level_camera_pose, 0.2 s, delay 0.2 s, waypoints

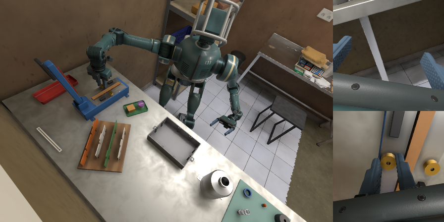R -237 696 620, 0 100 0, 96 0 -27, 23. L 527 841 490, -80 7 -60, -52 42 74, 110. Base. Camera 1585, 16 81 57, 98 -19 0
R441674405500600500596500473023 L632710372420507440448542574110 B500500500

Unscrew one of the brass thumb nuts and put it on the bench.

R441673405499600499563500423033 L632710373
